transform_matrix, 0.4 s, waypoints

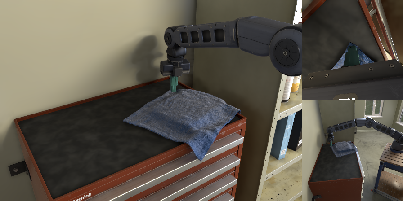R 964 494 976, 7 5 -100, 30 -95 -3, 0. Camera -139 513 1496, 88 6 -46, 6 -100 -2
matrix: 0.951 0.302 0.068 0.964 0.299 -0.953 0.050 0.494 0.080 -0.027 -0.996 0.976; gripper: 0.000

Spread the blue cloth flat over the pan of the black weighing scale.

matrix: 0.951 0.302 0.067 1.003 0.299 -0.953 0.047 0.470 0.078 -0.024 -0.997 0.974
